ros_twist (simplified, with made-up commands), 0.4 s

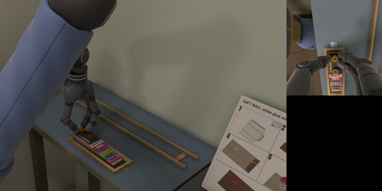R 477 6 55, 1 0 -100, 99 16 1, 17, tips 0 -20 177, 15 19 178, -15 20 178. Base. Camera 90 -1007 775, 46 74 -48, 86 -51 4

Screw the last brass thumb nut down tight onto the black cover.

twist: {linear: {x: -0.002, y: 0.002, z: -0.003}, angular: {x: 0.00, y: 0.00, z: 0.00}}
gripper: {position: 0.009}
thumb: {thumb_x: 0.000, thumb_y: 0.007, thumb_z: -0.002}
index: {index_x: 0.000, index_y: -0.019, index_z: 0.000}
middle: {middle_x: 0.000, middle_y: -0.003, middle_z: 0.001}
cmd_vel: {linear: {x: 0.000, y: 0.000}, angular: {z: 0.000}}
